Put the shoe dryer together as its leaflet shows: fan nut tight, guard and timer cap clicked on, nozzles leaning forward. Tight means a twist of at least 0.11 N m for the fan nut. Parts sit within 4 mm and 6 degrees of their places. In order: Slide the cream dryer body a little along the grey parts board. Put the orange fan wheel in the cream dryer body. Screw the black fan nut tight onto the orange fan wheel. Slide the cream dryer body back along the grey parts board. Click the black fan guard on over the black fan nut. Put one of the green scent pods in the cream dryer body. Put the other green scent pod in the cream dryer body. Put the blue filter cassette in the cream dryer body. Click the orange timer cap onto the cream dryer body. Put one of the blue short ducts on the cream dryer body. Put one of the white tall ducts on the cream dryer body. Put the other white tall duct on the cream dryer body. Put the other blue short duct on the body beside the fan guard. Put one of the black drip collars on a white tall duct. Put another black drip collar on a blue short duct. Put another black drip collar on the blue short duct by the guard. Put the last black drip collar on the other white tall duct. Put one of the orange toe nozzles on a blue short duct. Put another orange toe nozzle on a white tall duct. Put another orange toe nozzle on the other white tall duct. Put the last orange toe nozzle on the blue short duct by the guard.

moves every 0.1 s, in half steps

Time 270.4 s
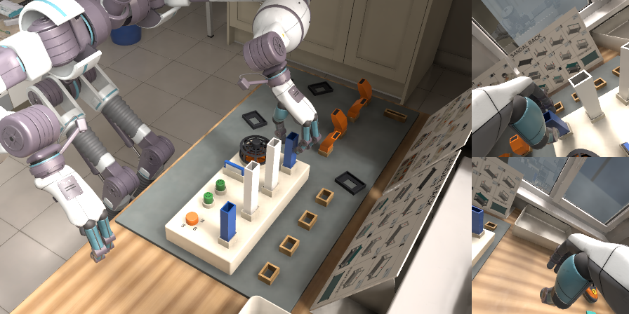C543 R431710415501600500566499425044t522526653i530590655m506591655e311692474 L541726508497600501415497553029t521468653i533418655m508418654e547675635

Re500500500 L500478500
L501458498t500499500
L504454500m501500501
L522446500495504502500e501480521
L538458504490510506500e508496538
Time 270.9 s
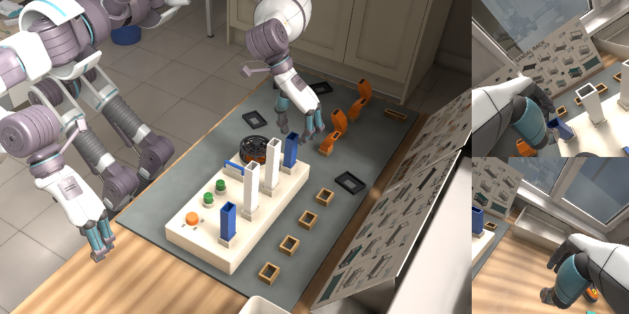C543 R431710415501600500566499425044t522526653i530590655m506591655e311692474 L542716508497600500416498554033t521469653i533415655m509415655e547671636

L546470507487510507500e511508541
L541484507487508507500
L521494502
hold
L499500497
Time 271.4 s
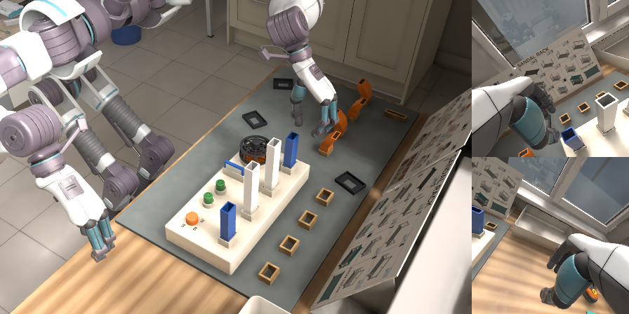C543 R431710415500600500567499425044t522526653i530590655m506591655e311692474 L550712509492599493419498559033t521469653i533415655m509415655e549673642

hold
Li500499500
Lt500505502i500493502m499504497
Lt500518503i497479503m498520483
Lt500533501i496465501m498530460
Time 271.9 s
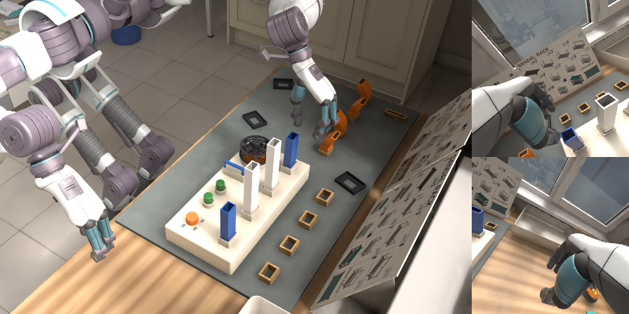C543 R431710415501600500566499425044t522526653i530590655m506591655e311692474 L550712508493599493419498559040t521475655i533407657m508422650e549673642

Lt500537498i492466497m499523453
Lt500528496i492476495m501510459
Li492490496m501503480
Li496495498m501502492
Lm500500495
